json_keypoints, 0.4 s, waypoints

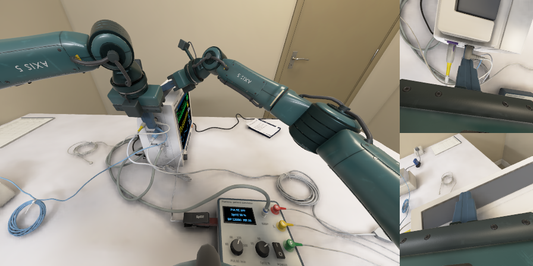R 612 159 276, 27 85 -45, 95 -31 0, 0. L 456 163 218, 35 -1 -94, -4 -100 -1, 0. Base. Camera 115 4 423, 83 4 -56, 5 -100 0
{"right": {"points": [578.9, 56.5, 330.2, 602.2, 161.6, 276.3, 621.3, 155.5, 276.3]}, "left": {"points": [414.5, 164.1, 330.3, 455.6, 153.4, 217.6, 456.4, 173.4, 217.8]}, "base": [0.0, 0.0, 0.000]}

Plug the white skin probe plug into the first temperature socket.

{"right": {"points": [582.6, 58.5, 320.8, 605.0, 162.1, 263.6, 624.2, 156.0, 263.5]}, "left": {"points": [422.9, 164.4, 329.3, 465.6, 153.6, 217.2, 466.4, 173.7, 217.4]}, "base": [0.1, 0.1, 0.000]}
